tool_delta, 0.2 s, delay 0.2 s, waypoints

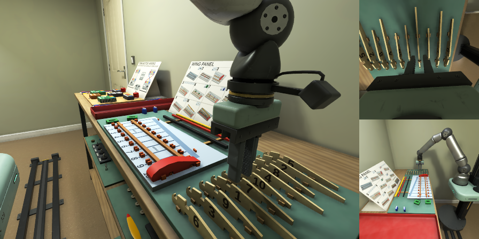R 106 173 261, 0 100 0, -82 0 -58, 20. Camera 250, 0 30 95, 100 -1 0

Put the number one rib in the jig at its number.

R502499510500500502500
